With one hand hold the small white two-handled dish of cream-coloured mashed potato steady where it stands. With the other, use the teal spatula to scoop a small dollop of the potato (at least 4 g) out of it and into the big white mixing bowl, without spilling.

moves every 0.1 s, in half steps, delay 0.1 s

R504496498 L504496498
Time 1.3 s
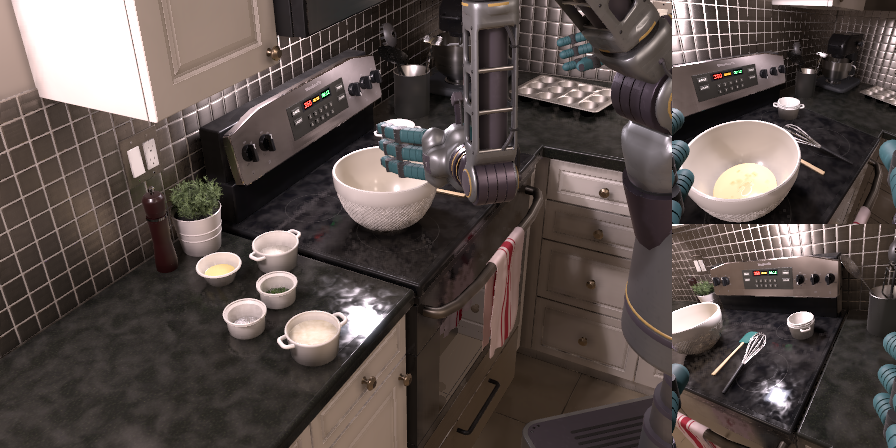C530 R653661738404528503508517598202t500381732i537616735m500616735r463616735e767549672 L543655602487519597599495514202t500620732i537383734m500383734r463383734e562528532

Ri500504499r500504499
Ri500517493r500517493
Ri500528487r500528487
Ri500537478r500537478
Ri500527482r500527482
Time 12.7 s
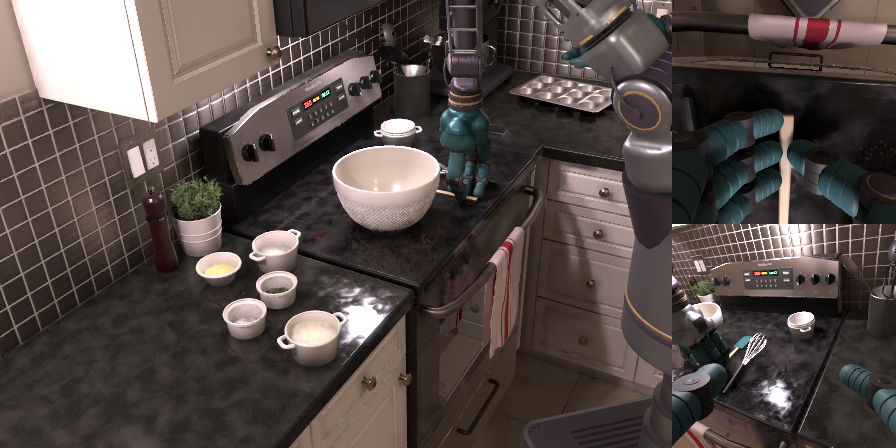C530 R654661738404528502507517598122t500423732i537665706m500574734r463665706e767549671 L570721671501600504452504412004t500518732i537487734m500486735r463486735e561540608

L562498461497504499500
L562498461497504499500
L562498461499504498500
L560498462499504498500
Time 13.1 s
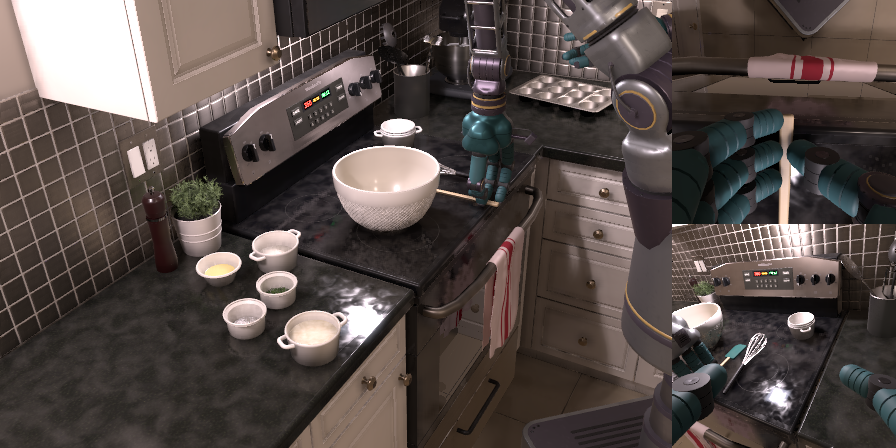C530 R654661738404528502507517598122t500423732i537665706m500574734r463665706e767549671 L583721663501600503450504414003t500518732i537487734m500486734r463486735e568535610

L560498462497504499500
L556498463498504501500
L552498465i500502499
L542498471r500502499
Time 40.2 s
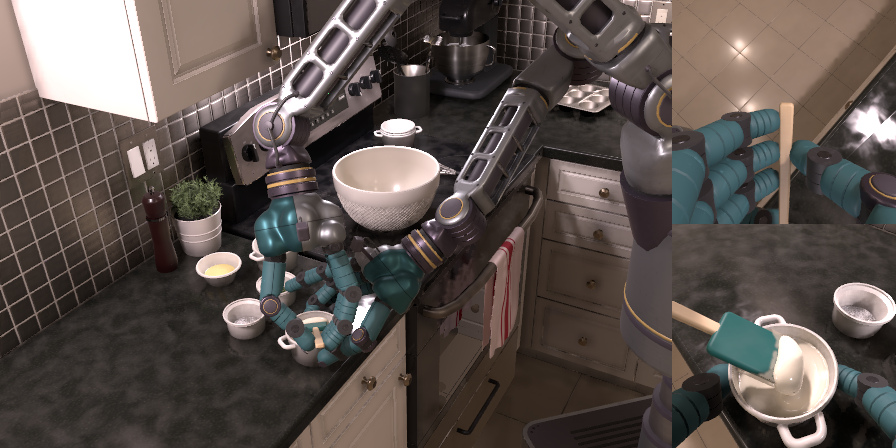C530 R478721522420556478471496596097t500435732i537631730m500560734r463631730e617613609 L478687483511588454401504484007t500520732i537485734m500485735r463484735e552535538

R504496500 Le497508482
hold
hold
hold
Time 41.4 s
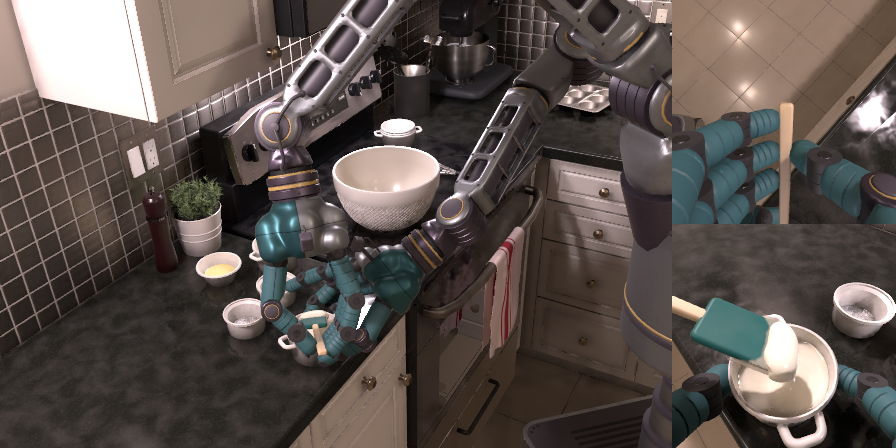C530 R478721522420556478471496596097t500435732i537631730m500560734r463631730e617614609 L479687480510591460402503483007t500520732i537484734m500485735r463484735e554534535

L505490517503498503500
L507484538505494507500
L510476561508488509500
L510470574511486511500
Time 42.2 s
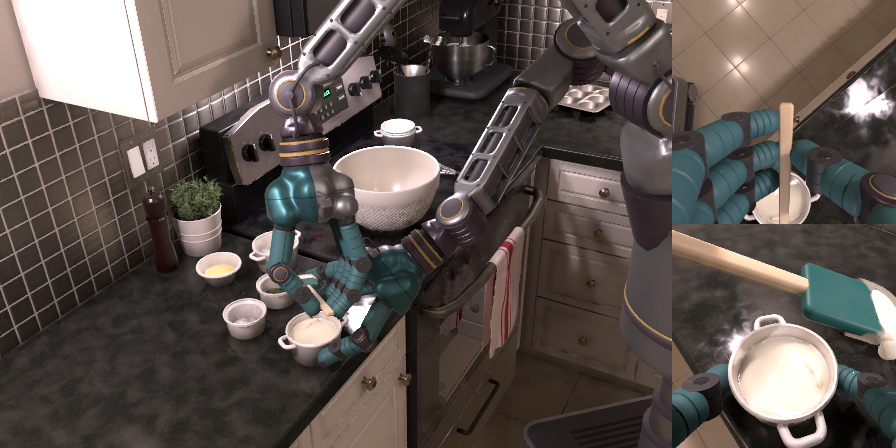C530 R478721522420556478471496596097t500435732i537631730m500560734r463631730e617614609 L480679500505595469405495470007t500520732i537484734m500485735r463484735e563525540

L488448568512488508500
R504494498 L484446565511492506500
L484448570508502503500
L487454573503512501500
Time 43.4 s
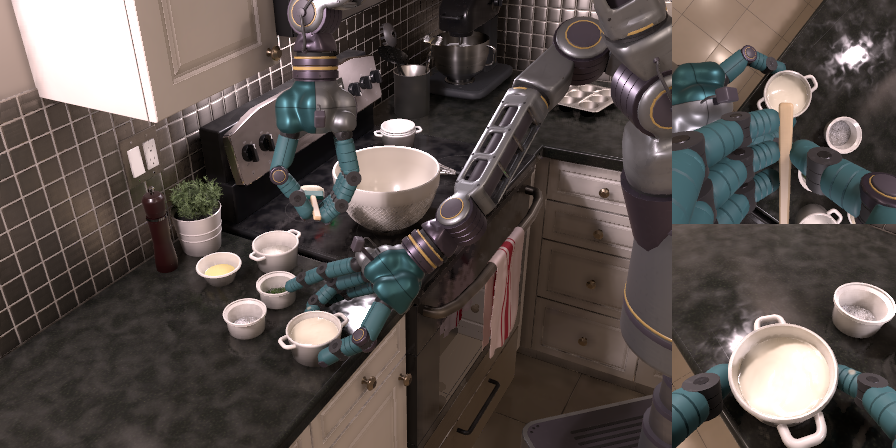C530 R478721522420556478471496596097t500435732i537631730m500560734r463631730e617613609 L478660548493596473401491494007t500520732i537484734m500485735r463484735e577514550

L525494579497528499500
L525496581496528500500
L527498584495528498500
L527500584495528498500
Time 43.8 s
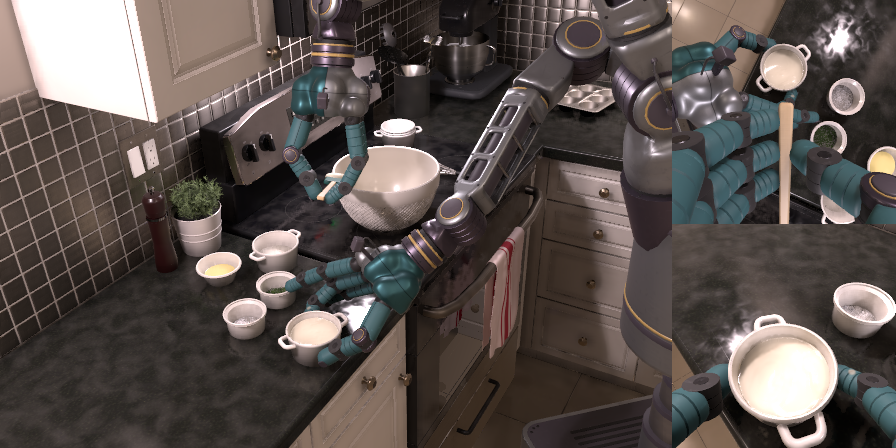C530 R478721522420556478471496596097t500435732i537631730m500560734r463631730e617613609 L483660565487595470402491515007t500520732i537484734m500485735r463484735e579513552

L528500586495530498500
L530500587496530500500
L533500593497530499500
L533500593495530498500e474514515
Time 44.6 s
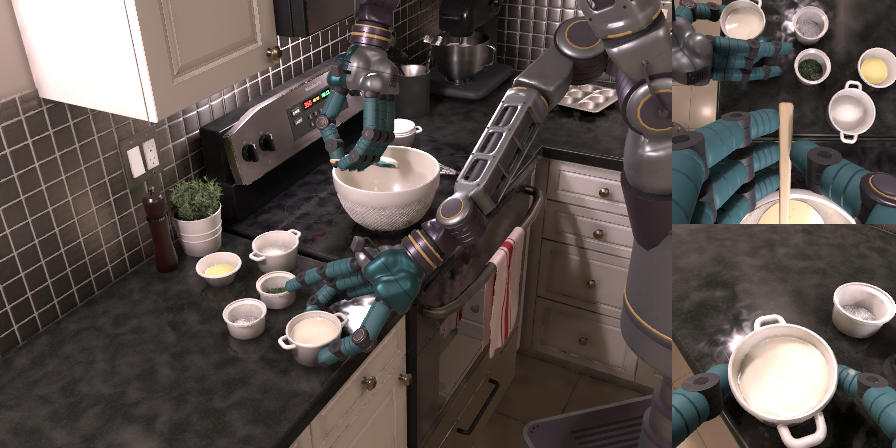C530 R478721522420556478471496596097t500435732i537631730m500560734r463631730e617613608 L494662603474591467417496555007t500520732i537484734m500485735r463485735e573516560

L521526550477506516500
L521530543474502520500
L521534543474500520500
L520536542474500520500
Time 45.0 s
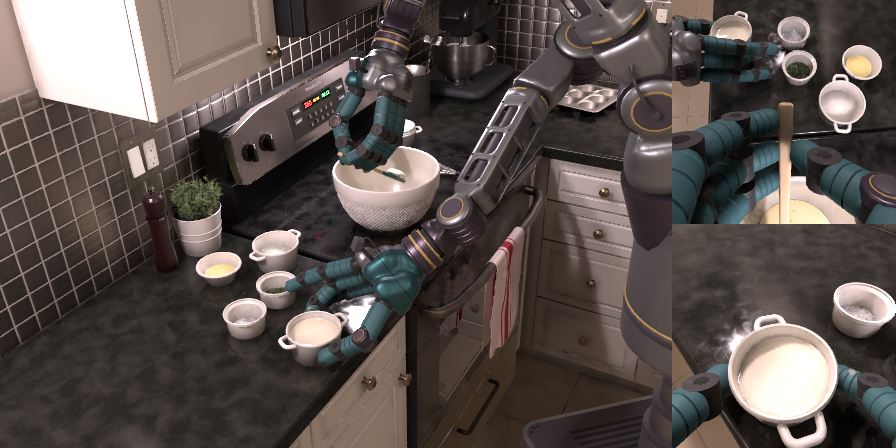C530 R478721522420556478471496596097t500435732i537631730m500560734r463631730e617613608 L499667614462580454420498561007t500520732i537484734m500485735r463485735e562526572

L519536535477500518500
L516536528483502516500
L512534519489502509500
L510530513492502506500
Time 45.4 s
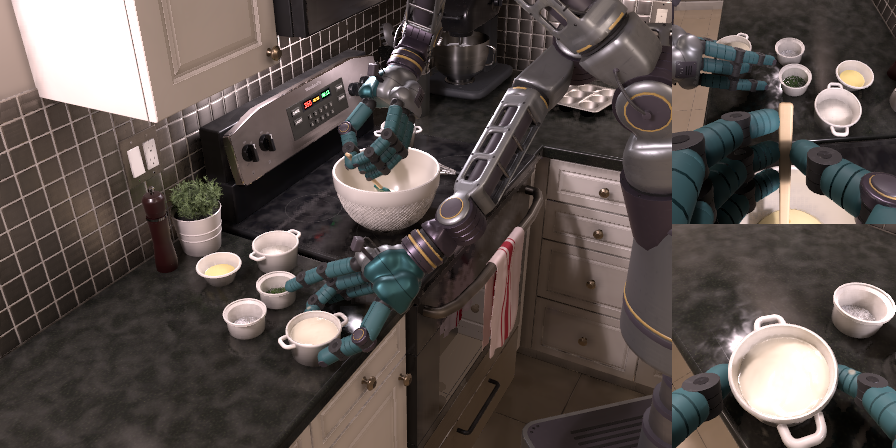C530 R478721522420556478471496596097t500435732i537631730m500560734r463631730e617613608 L502675621453566441421498561007t500520732i537484734m500485735r463485735e552540591

L507524510493500505500e478546535
L506520508497500503500
L506510504499502503500
hold
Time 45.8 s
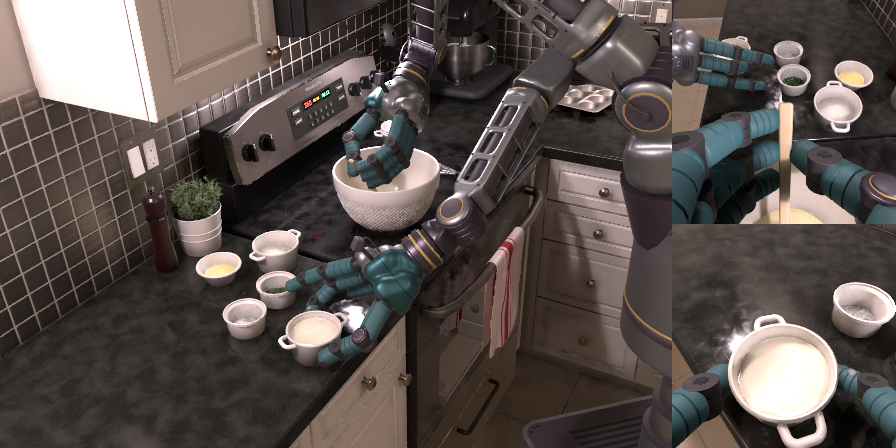C530 R478721522420556478471496596097t500435732i537631730m500560734r463631730e617613608 L503681624451561438421498561007t500520732i537484734m500485735r463485735e548549599

hold
hold
hold
hold
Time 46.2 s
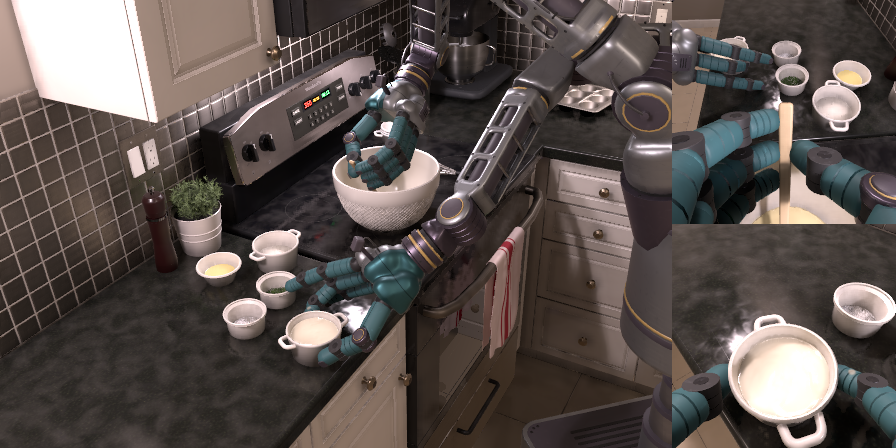C530 R478721522420556478471496596097t500435732i537631730m500560734r463631730e617613608 L503682624450561438421498561007t500520732i537484734m500485735r463485735e548549599

hold
L501496497
hold
L503496497498500501500
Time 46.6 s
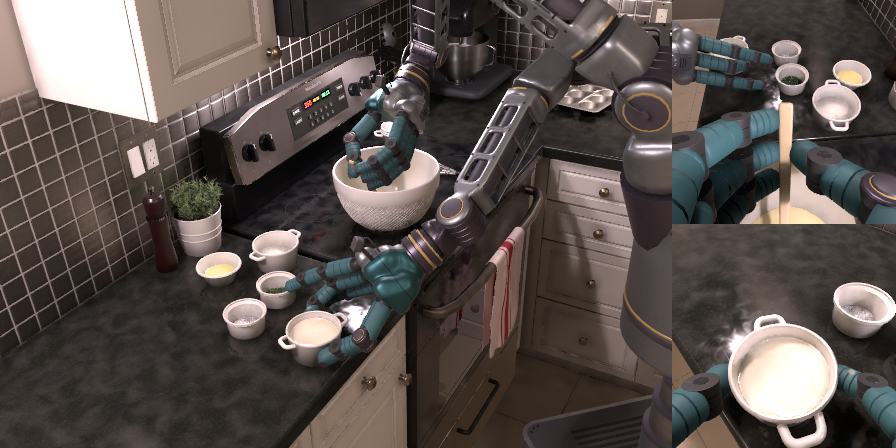C530 R478721522420556478471496596097t500435732i537631730m500560734r463631730e617613608 L503682624450561438421498561007t500520732i537484734m500485735r463485735e548549599

hold
hold
hold
hold
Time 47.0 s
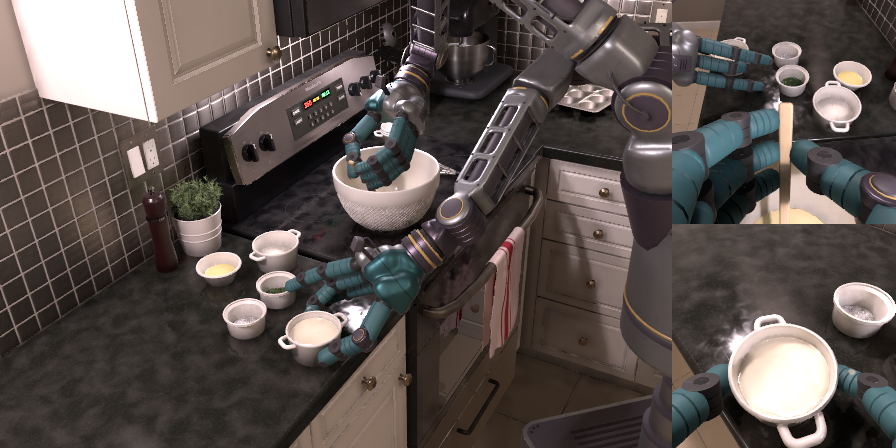C530 R478721522420556478471496596097t500435732i537631730m500560734r463631730e617613608 L503682624450560438421498562007t500520732i537484734m500485735r463485735e548549600

hold
hold
hold
hold
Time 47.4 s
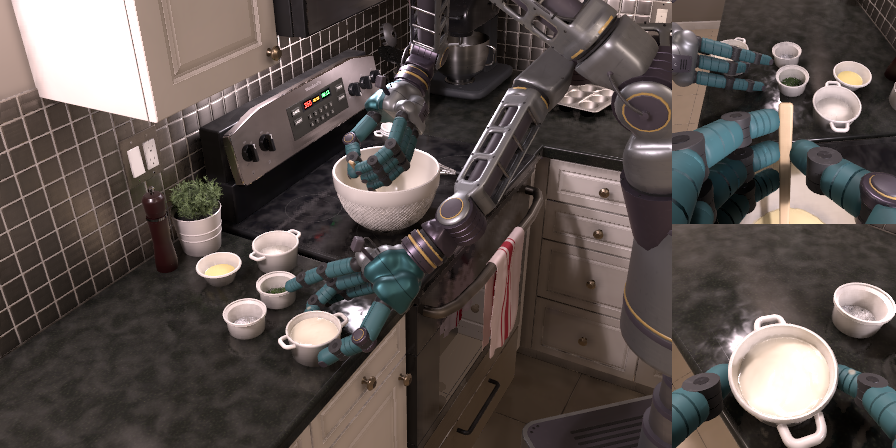C530 R478721522420556478471496596097t500435732i537631730m500560734r463631730e617613608 L503682624450560438421498562007t500520732i537484734m500485735r463485735e548549600

hold
hold
hold
hold
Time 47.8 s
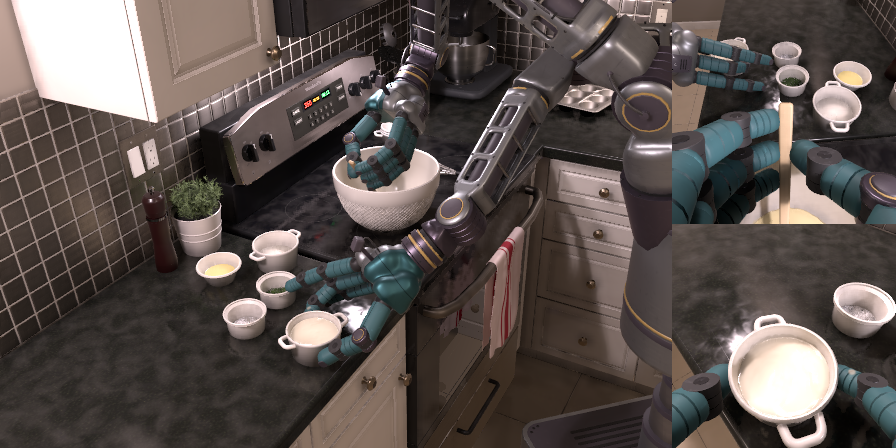C530 R478721522420556478471496596097t500435732i537631730m500560734r463631730e617613608 L503682624450560438421498562007t500520732i537484734m500485735r463485735e548549600

hold
Ri500499500m500486499r500499500 L501494497
Rt500504500m500494500
Rt500499500i500501500m500501500r500501500 L500492496499500503500
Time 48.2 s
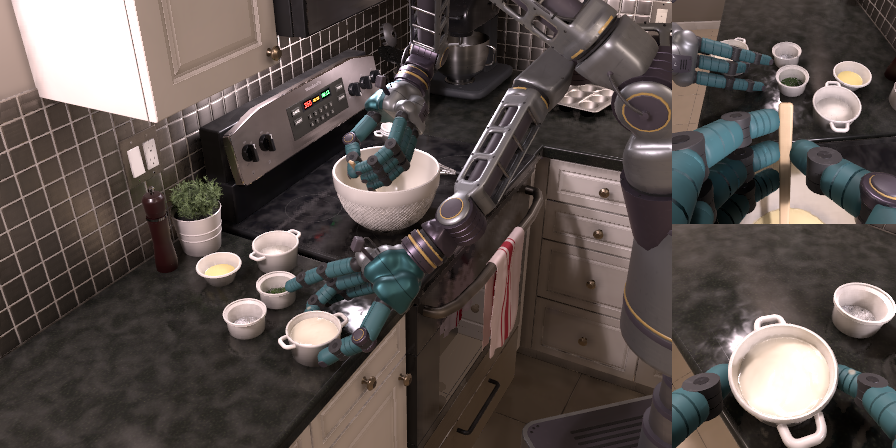C530 R478721522420556478471496596097t500435732i537630730m500560734r463630730e617613608 L503682624450560438421498562007t500520732i537484734m500485735r463485735e548549600

Ri500501500r500501500 L502492495
Rt500498500m500501500 L501492493496500502500
Rt500498500m500502500 L500492494
Rt500496500m500504500 L498494494497500503500
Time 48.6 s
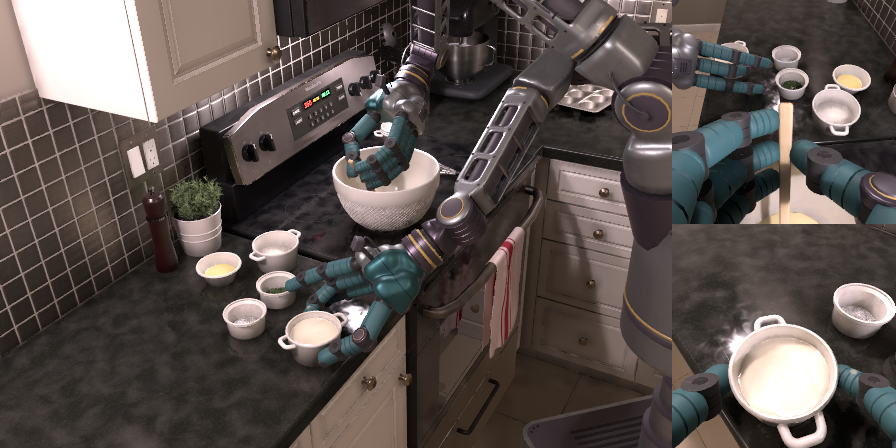C530 R478721522420556478471496596100t500433732i537631730m500562735r463631730e617613608 L502681623449559437421498562007t500520732i537484734m500485735r463485735e548549600

Rt500490500i500516490m500511500r500516490 L500492494
R507492501t500486500i500519488m500515500r500519488 L500492496499500503500
R513486501t500487500i500519487m500514500r500519487 L500490496498500501500
R521474504t500492500i500517487r500517487e507492521 L501486497496500502500
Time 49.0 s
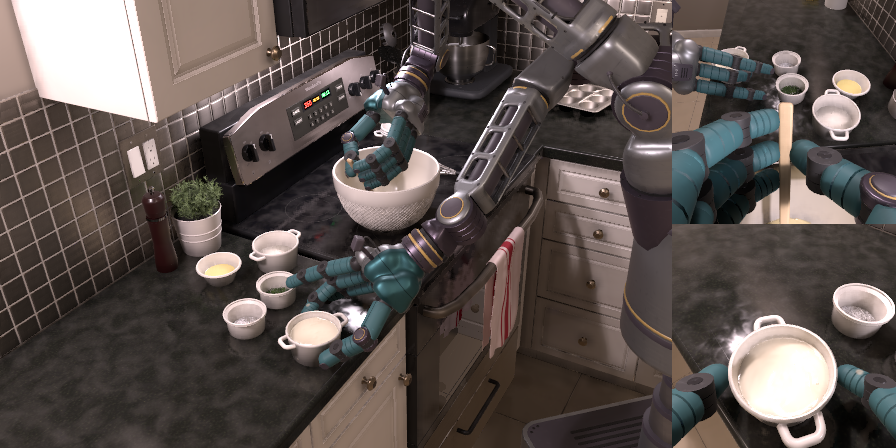C530 R478720522420556478471496596118t500425732i537643723m500572735r463643723e617613609 L501680622448557436421498562007t500520732i537484734m500485735r463485735e548550601

R528466505499500503500i500515488r500515488e508492529 L504480498495500504500
R532452508499500507500 L504474500495500504500
R534442508497500512500i500506495r500506495 L505472502497500503500
R534434508494500518500 L504470500
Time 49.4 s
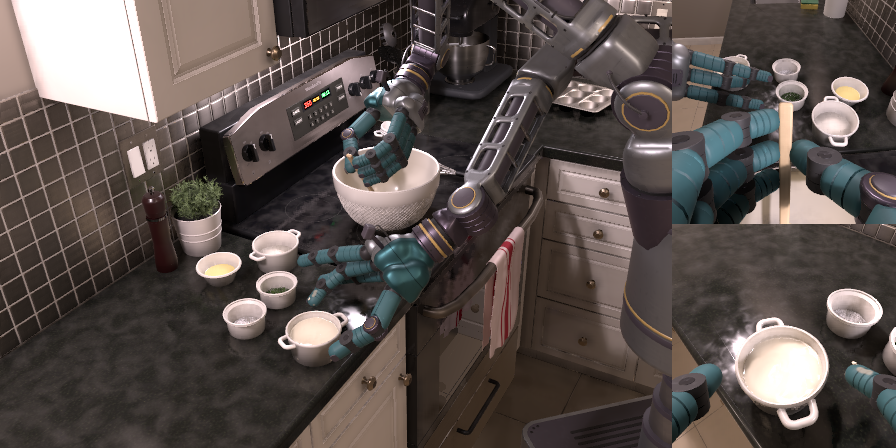C530 R483714524418554478472495596134t500418732i537661709m500580735r463661709e619610616 L501677622447554434421498562007t500520732i537484734m500485735r463485735e549549602

R534430508493498520500 L506468498t500478490i500510496r500515493
R528434505493498520500i500501499r500501499 L506464493501500497500
R521448504494500518500 L505462491507498495500
R511470500496500510500 L502464490508498494500
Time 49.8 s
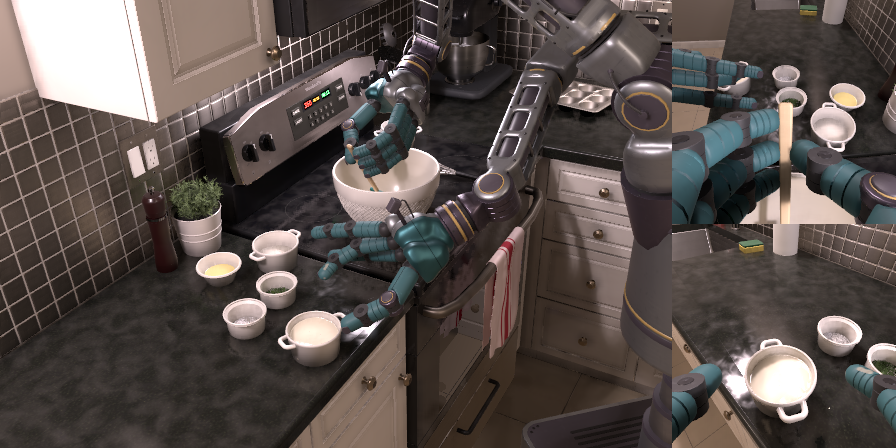C530 R489700526413542476472495596134t500418732i537663707m500580735r463663707e623611628 L502671622447554434421498562007t500520732i537484734m500485735r463485735e551545600

L503470492507500495500e506480469
L505482496
hold
L502496499500498500500
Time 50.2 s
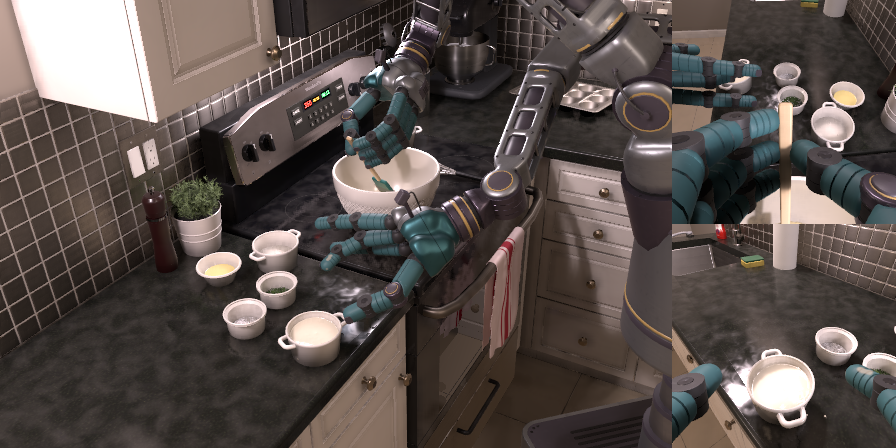C530 R490696526411538476472496596134t500418732i537664707m500580735r463664707e625613631 L502666621449559437422498562007t500520732i537484734m500485735r463485735e554539593

hold
hold
hold
R504496498
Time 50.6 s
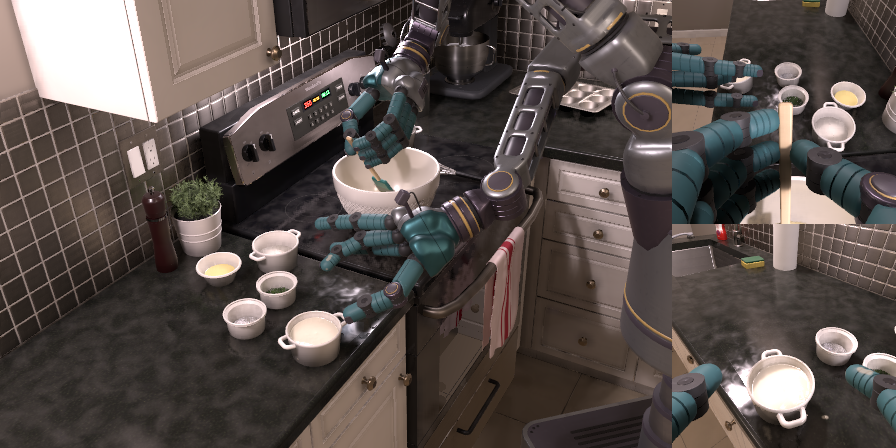C530 R490696526411538476472496596134t500418732i537664707m500580735r463664707e625614631 L502666621450559437421498561007t500520732i537484734m500485735r463485735e553540593

hold
hold
hold
hold
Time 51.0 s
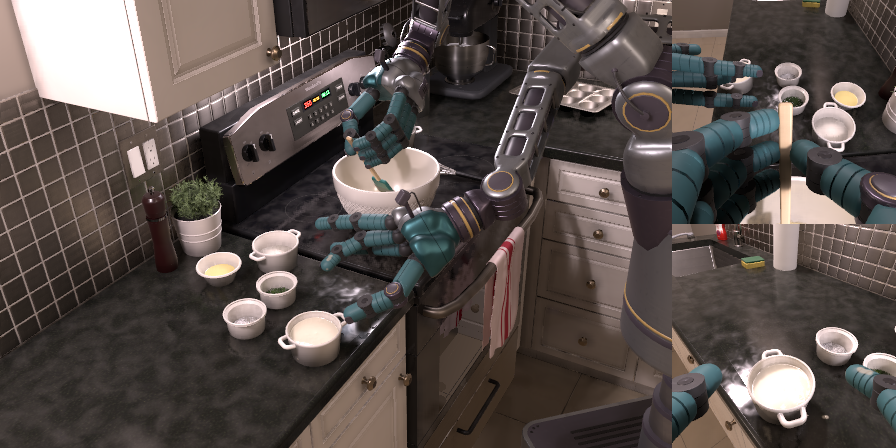C530 R490696526411538476472496596134t500418732i537664707m500580735r463664707e625614631 L502666621449559437421498561007t500520732i537484734m500485735r463485735e553540593

Li500511496m500517492r500513494
hold
hold
hold
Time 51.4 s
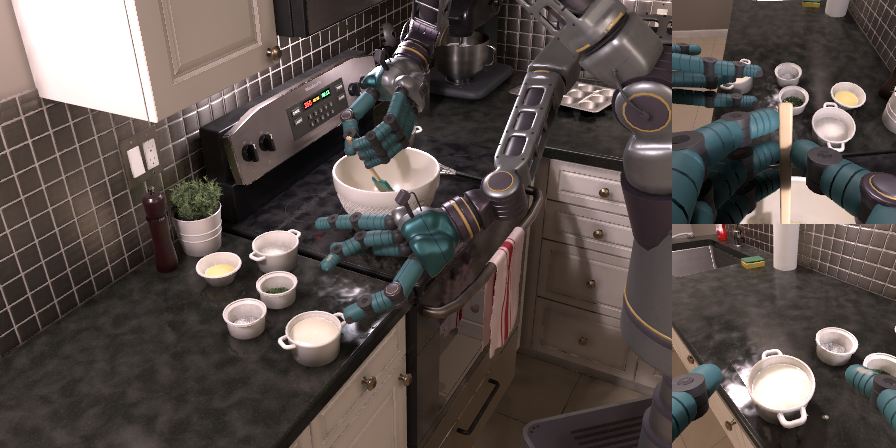C530 R490696526411538476472496596134t500418732i537664707m500580735r463664707e625614631 L502666621449559437421498561007t500520732i537484734m500485734r463485735e553540593

hold
hold
hold
hold
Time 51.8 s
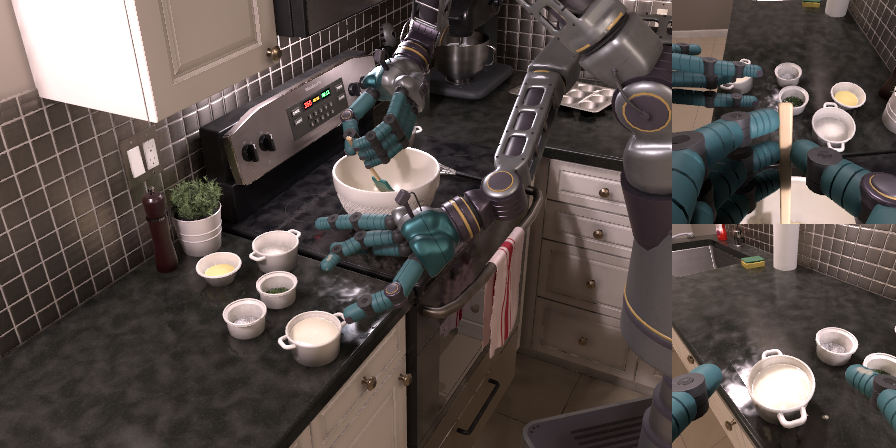C530 R490696526411538476472496596134t500418732i537664707m500580735r463664707e625614631 L502666621449559437421498561007t500520732i537484734m500485734r463485735e553540593

hold
hold
hold
hold
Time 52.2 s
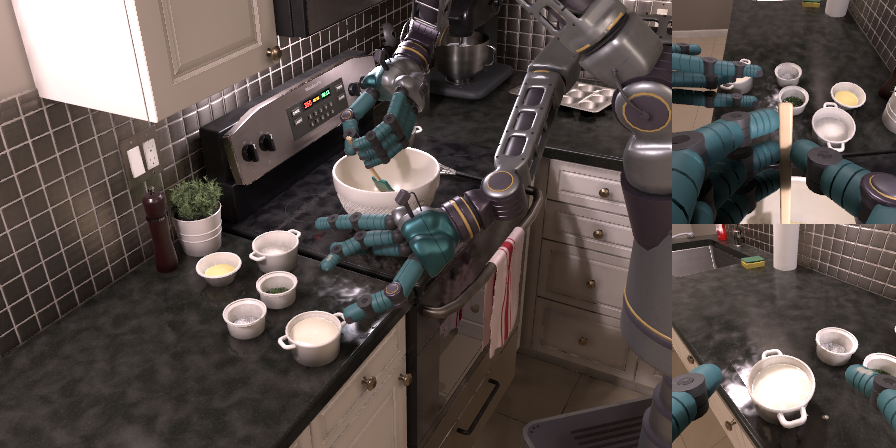C530 R490696526411538476472496596134t500418732i537664707m500580735r463664707e625614631 L502666621449559437421498561007t500520732i537484734m500485734r463485735e553540593

hold
hold
hold
hold
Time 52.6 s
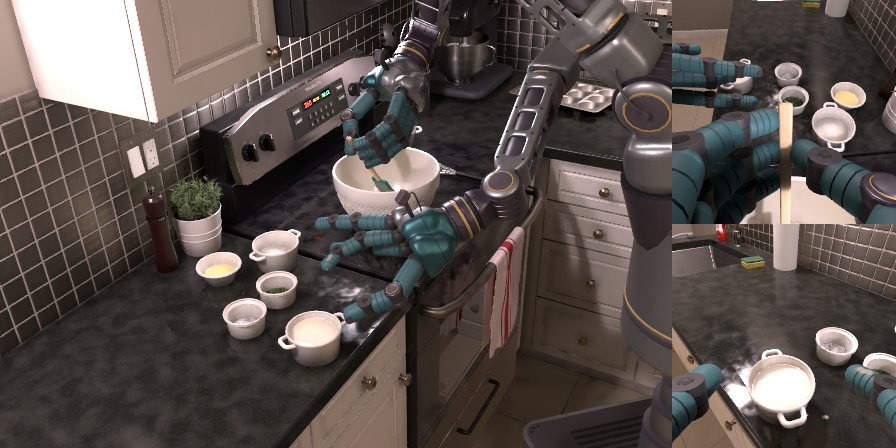C530 R490696526411538476472496596134t500418732i537664707m500580735r463664707e625614631 L502666621449559437421498561007t500520732i537484734m500485734r463485735e553540593

hold
hold
hold
hold
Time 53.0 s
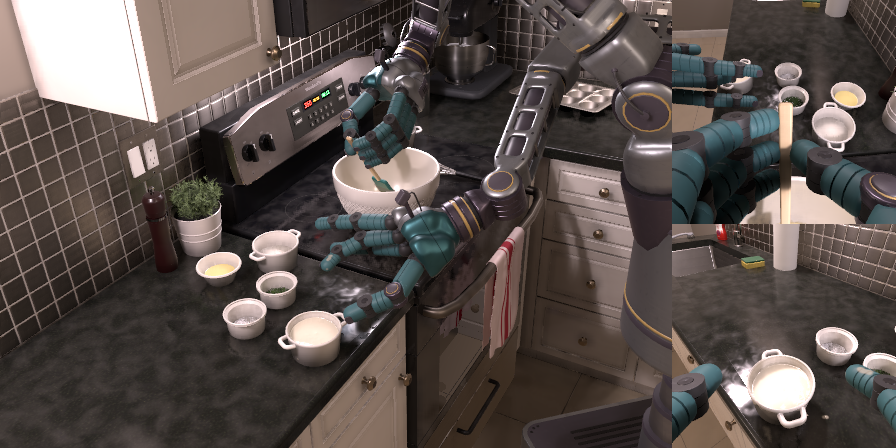C530 R490696526411538476472496596134t500418732i537664707m500580735r463664707e625614631 L502666621449559437421498561007t500520732i537484734m500485734r463485735e553540593

hold
hold
L501492491507500495500
L496488480515500489500
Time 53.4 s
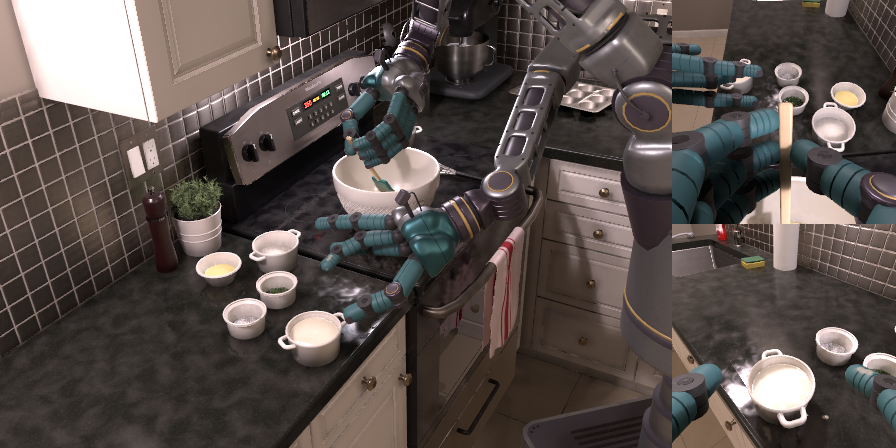C530 R490696526411538476472496596134t500418732i537664707m500580735r463664707e625614631 L502666621449559437421498561007t500520732i537484734m500485734r463485735e553540593

L491484469522500484500
R503496497 L491482463526500480500
L490480461530498479500
L491480463532498478500
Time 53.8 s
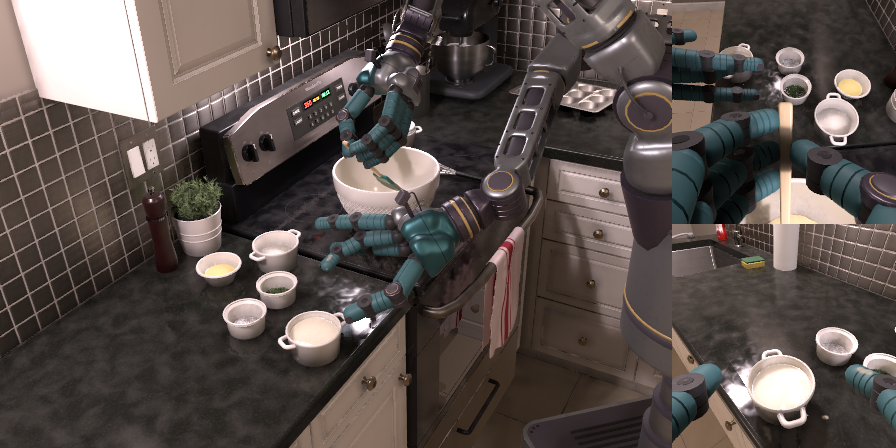C530 R490696526411538475472496596134t500418732i537664707m500580735r463664707e625614631 L500665616456571445421498561007t500520732i537484734m500485734r463485734e558530581

L493482468530498479500
L497484477529496481500
L507488497529488486500
L520492516527482491500
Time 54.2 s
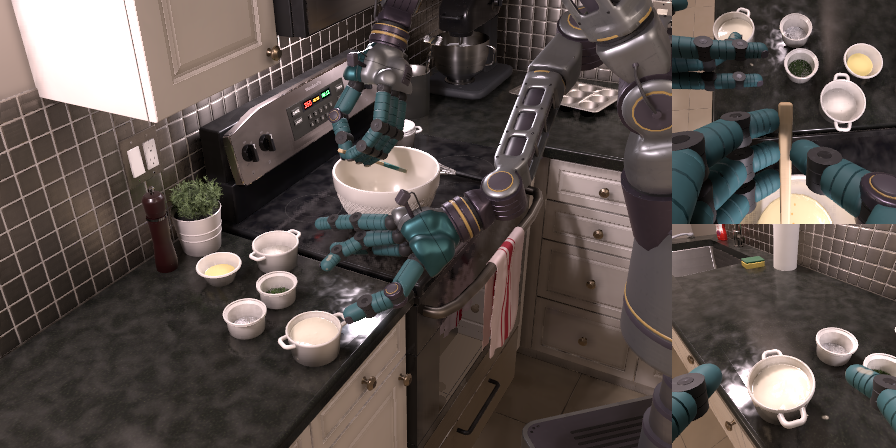C530 R490696526411538476472496596134t500418732i537664707m500580735r463664707e625614631 L499662611468586461420497560007t500520732i537484734m500485734r463485734e569519566

L534496535523476497500
R503496501 L544502549521474498500
L551504554519472499500
L552504556519470499500
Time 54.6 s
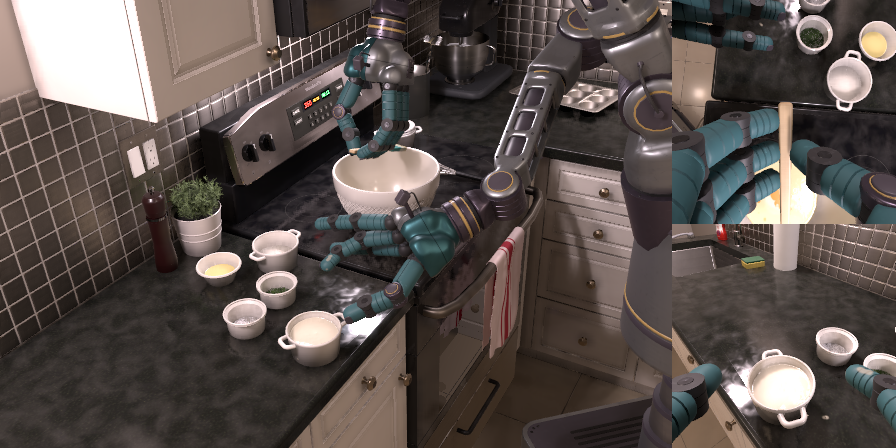C530 R490696526411538475472496596134t500418732i537664707m500580735r463664707e625614631 L505662618477593473411491545007t500520732i537484734m500485734r463485735e573517563

R503496497 L553504558521470498500
L553504558521470498500
L555504557520470496500
L557506558520470496500
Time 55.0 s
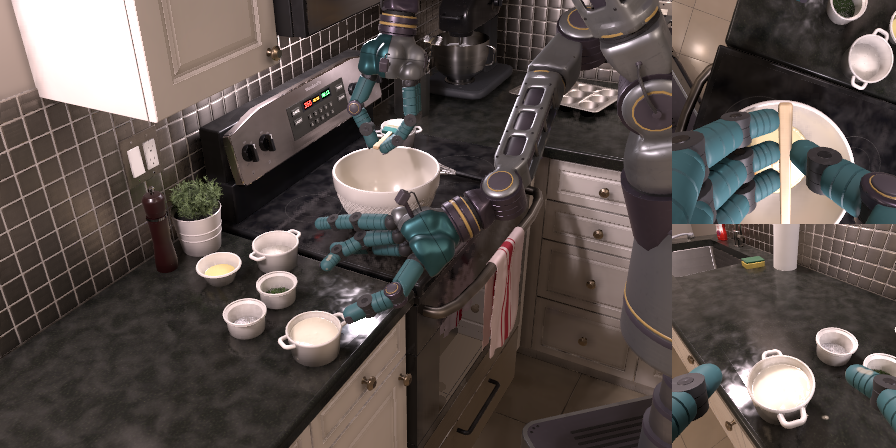C530 R490696526411538476472496596134t500418732i537664707m500580735r463664707e625614631 L515664631483597482403487522007t500520732i537484734m500485734r463485735e573516564

L558506560517470495500
L560506559517470495500
L561508561517468495500e487510510
L562510560517468495500e485510511
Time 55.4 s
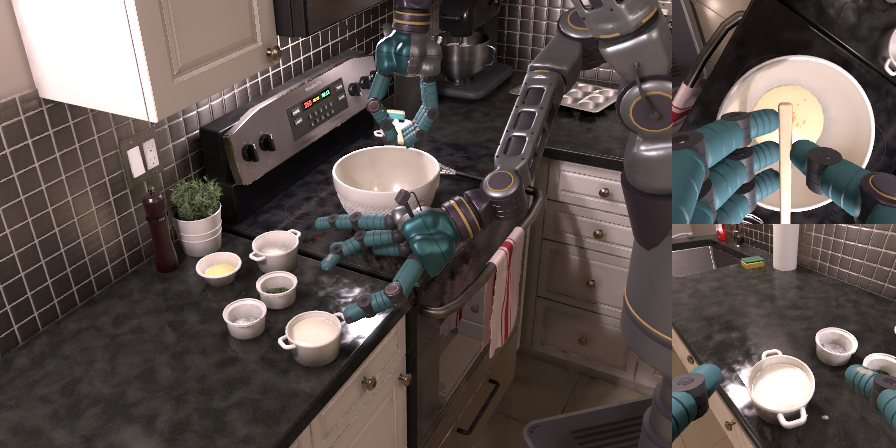C530 R490696526411538476472496596134t500418732i537664707m500580735r463664707e625614631 L527666644488599490401488498007t500520732i537484734m500485734r463485735e573517566

L564510560515468494500e484512518
L567510561513468495500e485512521
L569512560510468493500
L571514561508468494500
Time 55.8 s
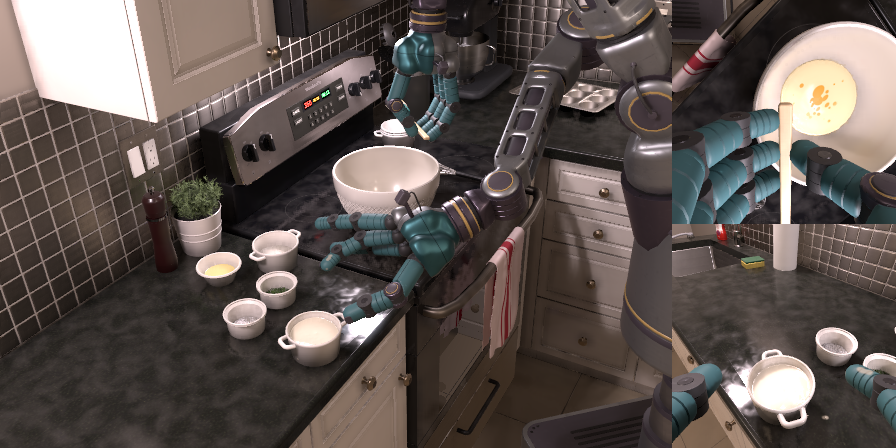C530 R490696526411538476472496596134t500418732i537664707m500580735r463664707e625614631 L540669657493600498404493473007t500520732i537484734m500485734r463485734e571518570

L570520557507468495500
L568524554504466494500
L563530547501466493500i500512496r500512495
L558536541500466494500
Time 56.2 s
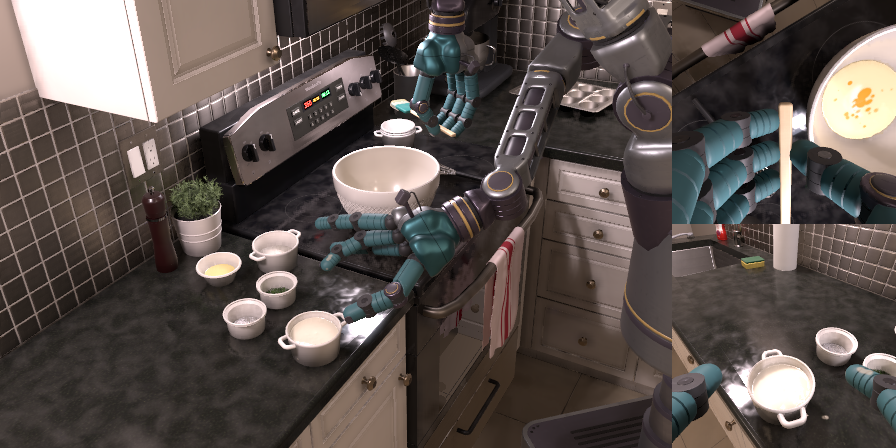C530 R490696526411538476472496596134t500418732i537664707m500580735r463664707e625614631 L555674670497600500414497449007t500520732i537484734m500485734r463485734e568522579

L550544531496468495500
L540550522496468495500
L528558514497466497500
L517566504498466496500
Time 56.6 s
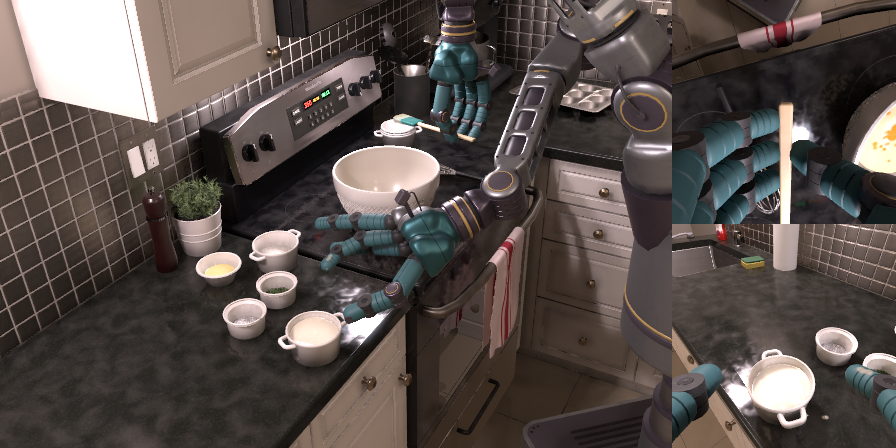C530 R490696526411538476472496596134t500418732i537664707m500580735r463664707e625614631 L565684677502600495429498429007t500520732i537484735m500485734r463485735e564529591

L506572498501466497500
L497574493506468498500e469538520
L492572491507470497500
L487570490509474496500
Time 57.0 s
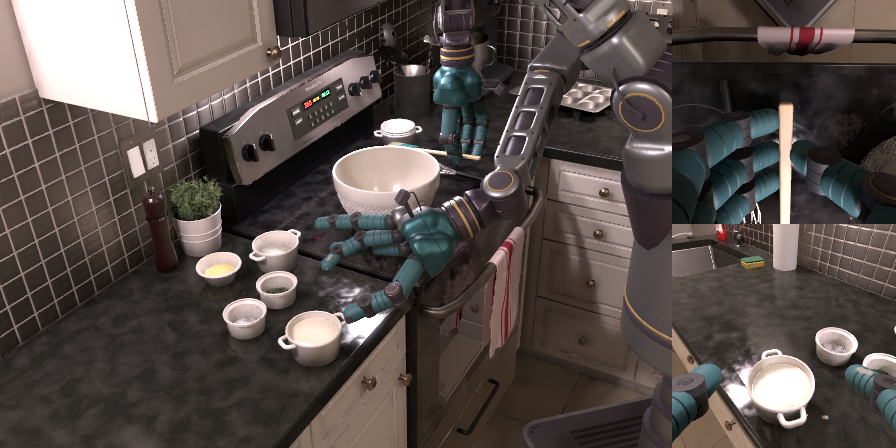C530 R490696526411538476472496596134t500418732i537664707m500580735r463664707e625614631 L567699678505600494450498414007t500520732i537484735m500485734r463485735e559537600

L490564491508482499500
L495558493506488500500
L498546496
R504496498 L501534497
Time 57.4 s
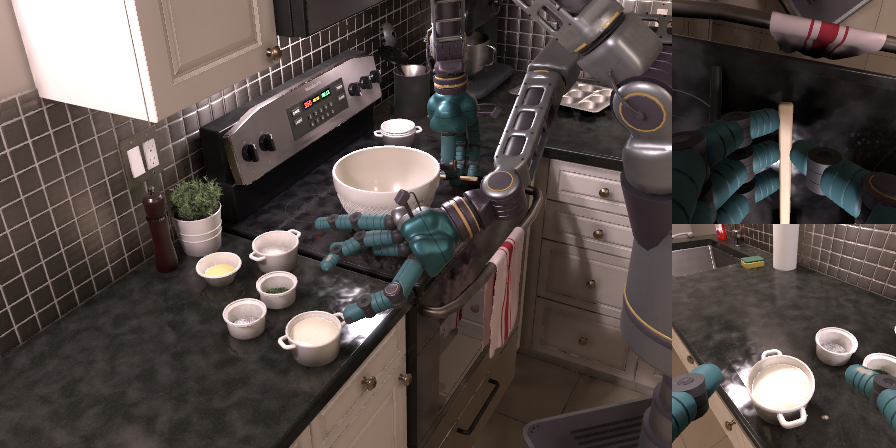C530 R490696526411538476472496596134t500418732i537664707m500580735r463664707e625614631 L565714677508600499463502407007t500520732i537484735m500485734r463485735e554544603

L501520497
L503512497t500483493i500509497m500512495r500509497
Lt500494498i500503499m500504499r500503499
Lt500501500i500499500m500499500r500499500
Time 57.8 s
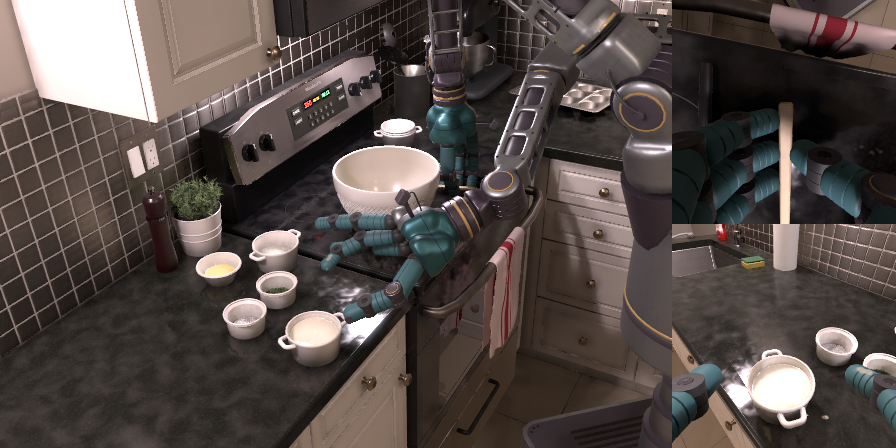C530 R490696526411538476472496596134t500418732i537664707m500580735r463664707e625614631 L565721677509600500464503407007t500520732i537484735m500485734r463485735e553547606

L502498499t500501500i500499500m500499500r500499500
Lt500501500i500498500m500498500r500498500
Lt500501500i500498500m500498500r500497500
Lt500505499i500493499m500493499r500492500
